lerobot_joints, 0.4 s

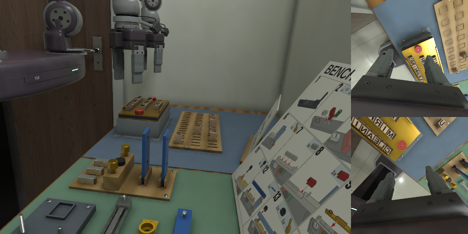R joints -40 7 31 103 -1 39 167, 325 29 184, 1 -1 -100, 81 -59 2, 70. L joints 20 1 28 119 1 33 -147, 327 286 181, 0 -1 -100, 81 -59 1, 70. Torso joints 710. Base. Camera 537 -627 292, -11 95 -30, 99 13 5
{"right_j1.pos": -40.0, "right_j2.pos": 6.9, "right_j3.pos": 30.6, "right_j4.pos": 103.0, "right_j5.pos": -1.4, "right_j6.pos": 39.5, "right_j7.pos": 166.9, "right_grip.pos": 74, "left_j1.pos": 20.4, "left_j2.pos": 0.5, "left_j3.pos": 28.1, "left_j4.pos": 118.6, "left_j5.pos": 1.1, "left_j6.pos": 32.9, "left_j7.pos": -147.3, "left_grip.pos": 74, "t1.pos": 710.4, "forward.pos": 0.0, "left.pos": 0.0, "turn_left.pos": 0.0}

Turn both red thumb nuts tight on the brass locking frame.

{"right_j1.pos": -39.9, "right_j2.pos": 6.6, "right_j3.pos": 30.3, "right_j4.pos": 103.1, "right_j5.pos": -1.5, "right_j6.pos": 40.3, "right_j7.pos": 166.9, "right_grip.pos": 74, "left_j1.pos": 20.5, "left_j2.pos": 0.4, "left_j3.pos": 27.8, "left_j4.pos": 118.6, "left_j5.pos": 0.7, "left_j6.pos": 33.5, "left_j7.pos": -147.1, "left_grip.pos": 74, "t1.pos": 710.4, "forward.pos": 0.2, "left.pos": 0.1, "turn_left.pos": 0.0}
